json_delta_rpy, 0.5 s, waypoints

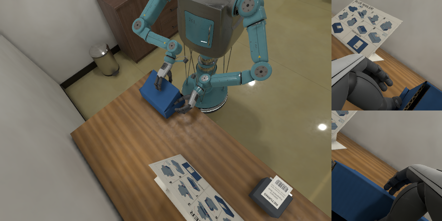R 505 27 125, 32 17 -93, 95 -11 30, 69, tips 15 3 124, 21 88 126, 4 87 126. L 554 155 85, 71 -64 -31, -68 -73 -6, 26, tips 20 -28 124, 21 -69 126, 4 -69 125. Base. Camera 886 517 960, -27 -40 -88, -64 75 -14

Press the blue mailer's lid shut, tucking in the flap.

{"right": {"position": {"x": -3.6, "y": -0.1, "z": -18.6}, "rotation": {"roll": -0.4, "pitch": -4.0, "yaw": 0.0}, "grip": 0.54, "thumb": {"thumb_x": 0.1, "thumb_y": 8.6, "thumb_z": 0.1}, "index": {"index_x": 0.0, "index_y": -4.0, "index_z": 0.0}, "middle": {"middle_x": 0.0, "middle_y": -3.1, "middle_z": -1.0}}, "left": {"position": {"x": -0.8, "y": -0.3, "z": -7.9}, "rotation": {"roll": 0.8, "pitch": 0.6, "yaw": 0.0}, "grip": 0.37, "thumb": {"thumb_x": -23.3, "thumb_y": 9.6, "thumb_z": -1.9}, "middle": {"middle_x": 0.0, "middle_y": -0.7, "middle_z": 0.2}}}
